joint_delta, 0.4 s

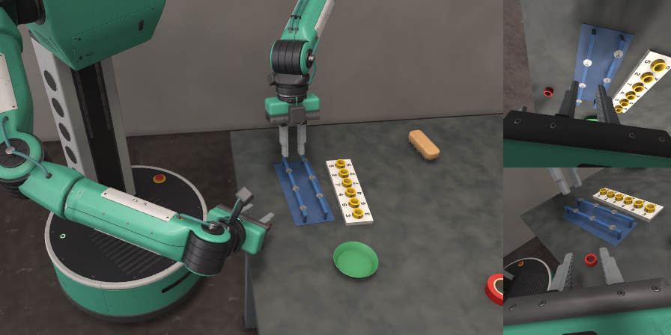R joints 69 23 -75 51 -44 78 -92, 711 -68 70, -25 86 -45, 96 28 -1, 38. L joints 95 35 -105 101 80 -62 37, 642 109 95, 28 -18 -94, 53 85 -1, 26. Torso joints 640. Camera 1218 -604 889, -51 52 -68, 70 71 2

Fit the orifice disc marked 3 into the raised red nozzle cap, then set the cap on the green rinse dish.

R494498505496506493498500 L495494498497493510497500
